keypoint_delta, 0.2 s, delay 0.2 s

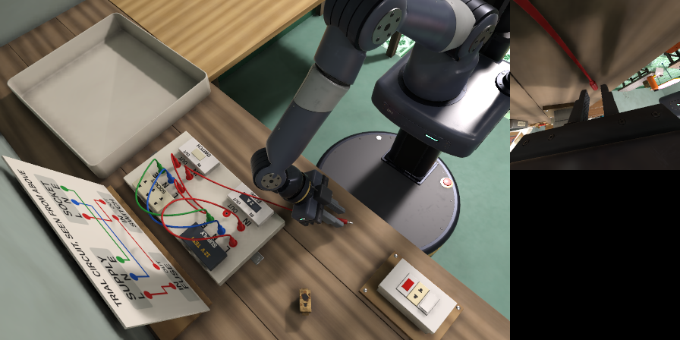R 144 826 359, 69 71 -17, 24 0 97, 23. Camera 853, -5 86 51, 100 6 0

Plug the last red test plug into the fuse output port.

R503513501499500499499500499
